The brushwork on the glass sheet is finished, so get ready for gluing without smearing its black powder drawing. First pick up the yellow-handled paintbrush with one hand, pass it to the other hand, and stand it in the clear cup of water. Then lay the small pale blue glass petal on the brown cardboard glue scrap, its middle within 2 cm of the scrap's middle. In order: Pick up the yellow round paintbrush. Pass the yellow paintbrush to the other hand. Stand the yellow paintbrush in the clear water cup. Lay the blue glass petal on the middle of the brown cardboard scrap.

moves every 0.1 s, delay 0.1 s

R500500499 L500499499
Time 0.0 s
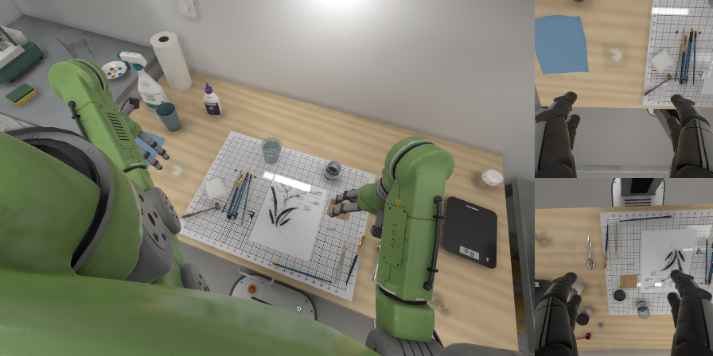C562 R564649301500600500406500535126t518426647i518574647m482574647r482426647e554614229 L411649348500600500594500465126t518574647i518426647m482426647r482574647e449609285

hold
hold
hold
R501499498
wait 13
R500500500501499500500 L502500498500501500500t500499500i500501500m500501500r500499500
R499499505504494498500t500506500i500494500m500494500r500506500 L507503500501509500500t500494500i500506500m500506500r500494500
R498498511507489495500t500512500i500489500m500489500r500511500e500505501 L514508502501519500500t500488500i500512500m500512500r500488500e505509498
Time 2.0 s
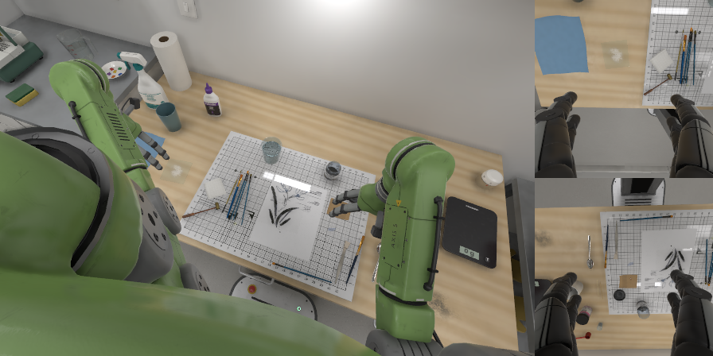C562 R564649301500600501406500534126t518426647i518574647m482574647r482426647e554614229 L412649348500600500593500463126t518573647i518427647m482427647r482573647e449609285

R498498517511482493500t500511500i500489500m500489500r500511500 L522513505501529499500t500489500i500512500m500512500r500488500
R497498521514478491500t500509499i500489499m500489499r500511499 L527517507501536499500t500491500i500511500m500511500r500489500
R497497524516475490500t500506500i500489500m500489500r500511500 L529517508501540499500t500494500i500511500m500511500r500489500
R497497524516475489500t500505500i500489500m500489500r500511500 L530518507501541499500t500495500i500511500m500511500r500489500
R497497524515476487500t500506500i500488500m500488500r500512500 L530518507502541499500t500495500i500511500m500511500r500489500
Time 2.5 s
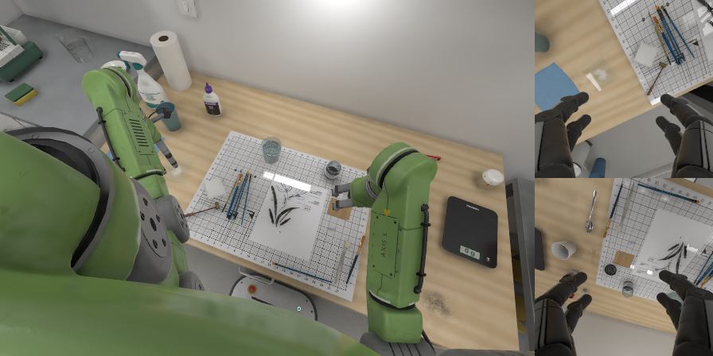C562 R563647314511595527401513496096t518442647i518554647m482554647r482446647e554622228 L425657353502600501551500414095t518557647i518446647m482446647r482554647e453613283

R497497524514477485500t500507500i500489498m500489498r500511498 L530518507502541499500t500493500i500511498m500511498r500489498
R497497524514477483500t500508500i500489494m500489494r500511494e500507496 L529518507502541499500t500492499i500511493m500511493r500489493e507502497
R497498524513478482500t500508500i500488488m500488488r500512488 L529518508502541499500t500492499i500512488m500512488r500488488
R497498524513478481500t500508498i500487486m500487486r500513486 L529518508502540499500t500491498i500512486m500512486r500488486
R497499524513479480500t500509494i500489489m500489489r500511489 L530518508503540499500t500491495i500511490m500511490r500489490
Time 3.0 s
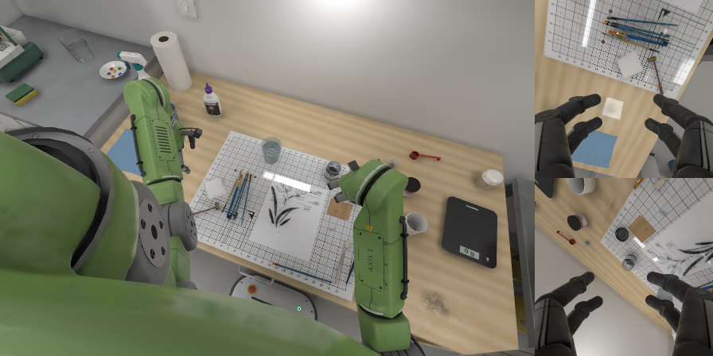C562 R561646328522581555418546465065t518454646i518534636m482534636r482465636e555628225 L441668357504600501480502402065t518546646i518465636m482465636r482535636e457616283

R497498524512481479500t500509491i500491495m500491495r500509495 L530517507503541499500t500491492i500511495m500511495r500489495
R497498524511483477500t500510488i500497498m500497498r500503498 L529517507503541499500t500490488i500510498m500510498r500490498
R497498525511483476500t500511490i500496500m500496500r500504500 L529518508503540499500t500489489i500512499m500512499r500488499
R498499525511484475500t500510493 L529518508504540500500t500491493i500505500m500505500r500495500
R498499525511485474500t500508497i500498500m500498500r500502500 L529517508504541500500t500492497i500505500m500505500r500495500e506500503
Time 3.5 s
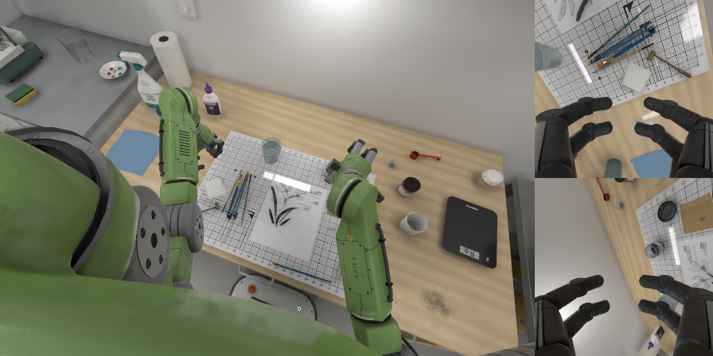C562 R560644342529558576457579456040t518470632i518526631m482526631r482474631e555633223 L456677362506600502420506441033t518529632i518480630m482480631r482520631e460619284

R498499524510487473500t500501501i500491497m500491497r500509497 L529518507504541500500t500493499i500504500m500504500r500496500
R497499524510489472500t500502500i500499500m500499500r500501500 L529517508504540499500t500491500
R498500524510491472500t500501499i500501500m500501500r500499500 L528518507504539500500t500498499i500503499m500503499r500497499
R498500522509492474500 L525515507504536500500t500492496i500512494m500512494r500488494
R498500519507494478500 L522513505503531500500t500497500i500501500m500501500r500499500
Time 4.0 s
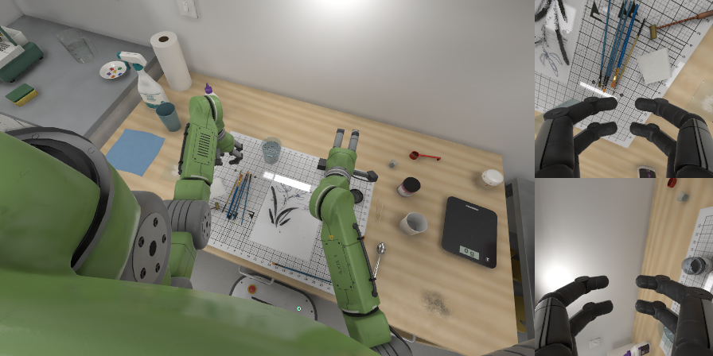C563 R558643356534528590508594467033t518475631i518524630m482524630r482476630e555637225 L470687366508600503401507508018t518520630i518486629m482486629r482514629e463620287

R499500514505495483500 L517509504503523500500t500495501
R499499509504496488500 L512507502502516500500t500496499i500503499m500503499r500498499
R500499503 L506502500502508499500t500498500i500497501m500497501r500503501
R500499500501500498500 L502500499501503499500
Lr500504502
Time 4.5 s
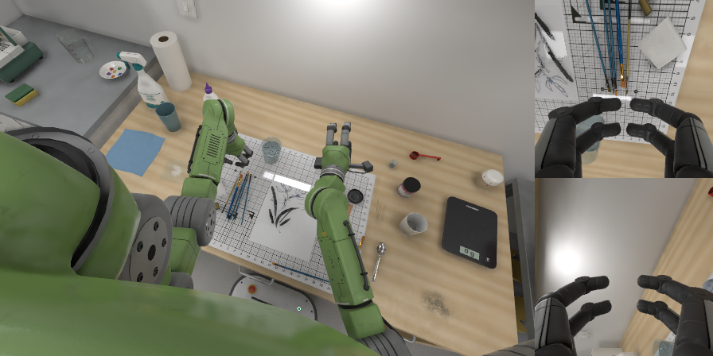C563 R558643360533517593527593473034t518475630i518525630m482525630r482475630e554638227 L476690368509599504406507533012t518515630i518487629m482487629r482513629e464620288

Lt500501501
Li500499501m500499501
hold
R501499498
L500499498
R501499498
hold
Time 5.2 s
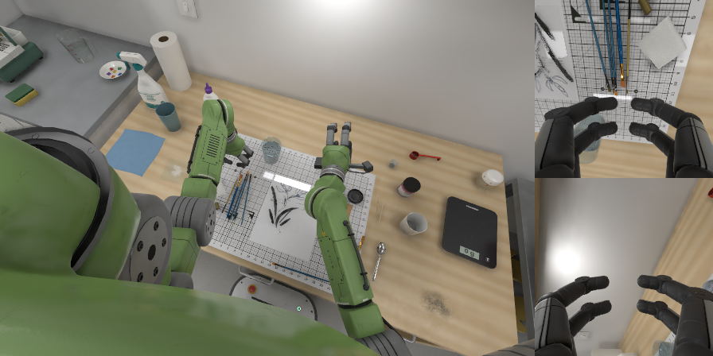C563 R558643360533517593527593473034t518475630i518525630m482525630r482475630e554638227 L476690368509599504406507533015t518516631i518484631m482484631r482515630e464620288

hold
L500499499
R500502499 L500501499
R500508499e500510500 L500508499e500507501
R500517498e500519500 L500517499e500516501
R500523499e500525500 L500523499e500522501
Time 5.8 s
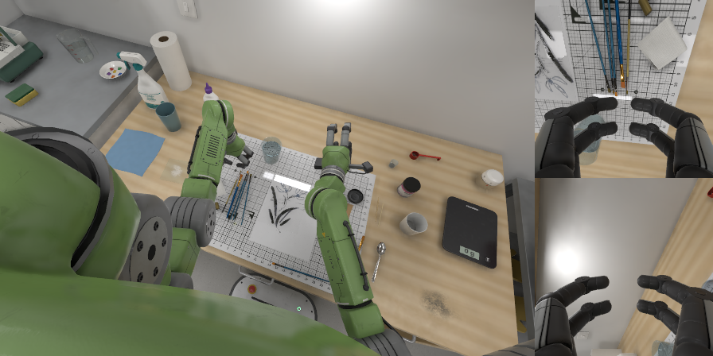C562 R558643360533517593527593473034t518475630i518525630m482525630r482475630e554640227 L476690368509599504406507533015t518516631i518484631m482484631r482515630e464621289

R500522499e500524500 L500522499e500523501
R500517499e500521500 L500518499e500520500
R500509499e500512500 L500509499e500512500
R500502499
hold
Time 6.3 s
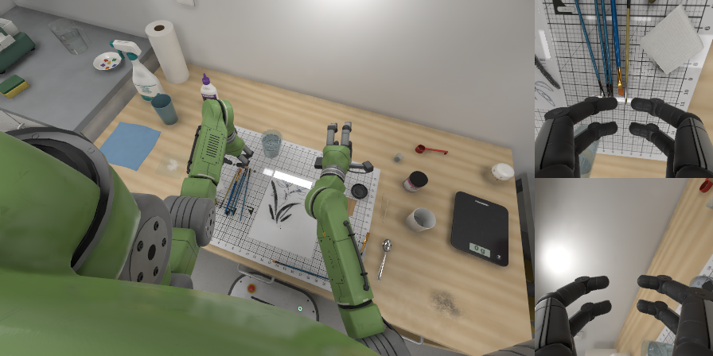C563 R558642360533517593527593473034t518475630i518525630m482525630r482475630e554639227 L476690367509599504406508533015t518516631i518484631m482484631r482515630e464620288

hold
hold
L502504503501500500500
L504509506502500500500
L505514509504499499500
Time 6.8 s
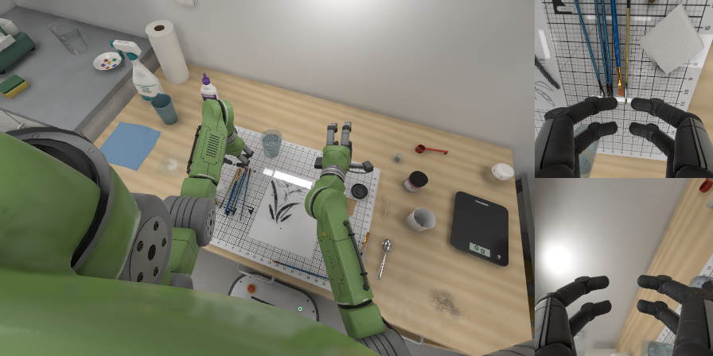C562 R558643360533517593527593473034t518475630i518525630m482525630r482475630e554639227 L476691369509599505406507533015t518516631i518484631m482484631r482515630e464621289

L505516511505499498500
L505518511505499498500
L504518510504500499500
L503517505503500499500
L501513502
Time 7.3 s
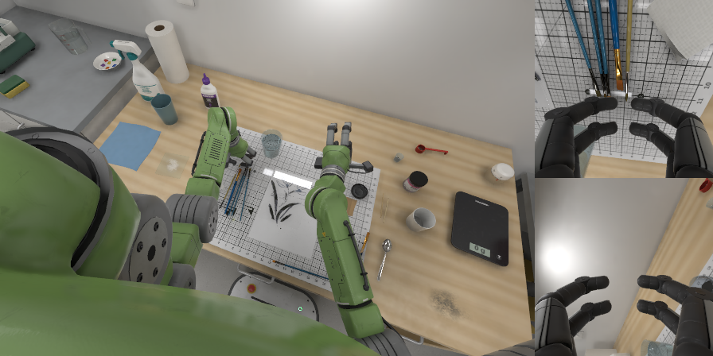C563 R558643360533517593527593473034t518475630i518525630m482525630r482475630e554639227 L478700374512599511406507533015t518516631i518484631m482484631r482515630e464624292

L500509500501500500500
L500506499
L497503499500498500500
L493500500500496500500
L488500501500494500500
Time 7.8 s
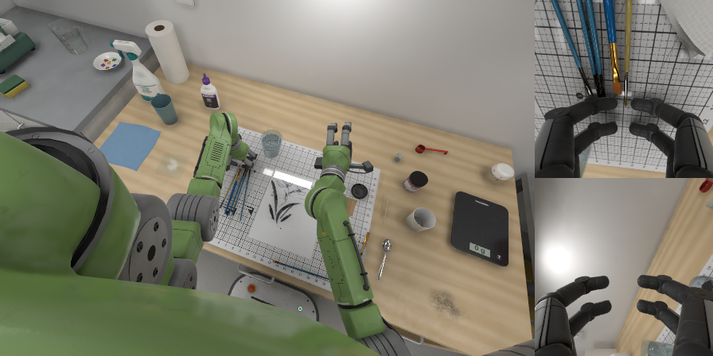C563 R558643360533517593527593473034t518475630i518525630m482525630r482475630e554639227 L478704375512599512405507531015t518515630i518484631m482484631r482515630e464625292

L485500502500492500500
L484500502500490500500
L484499500500488500500
L484499498500488500500
L485499495501489500500t500501501
